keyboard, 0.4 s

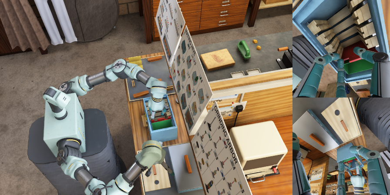R -31 1298 618, 8 93 36, -63 -23 74, 101, tips 0 -109 130, 29 16 146, -29 17 147. L -43 1394 921, -13 99 -2, 97 13 19, 31, tips 0 44 145, 8 -9 147, -11 -8 148. Base. Camera 1527, -5 80 60, 100 7 0

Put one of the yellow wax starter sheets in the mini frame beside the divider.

L> a7 r16 s1 x5 index -1 5 -1 middle 4 4 -1
